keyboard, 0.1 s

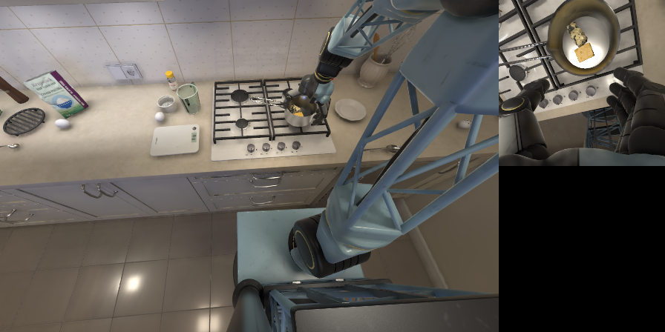R 221 552 574, -8 98 18, 94 13 -31, 112, tips 0 -72 177, 30 64 178, 0 63 178, -30 63 178. Base. Camera 713, 0 87 49, 100 0 0

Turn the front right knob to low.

> a1 f1 s15 k1 e6 j1 x17 thumb 0 3 0 index 0 -3 0 middle 0 -3 0 ring 0 -3 0
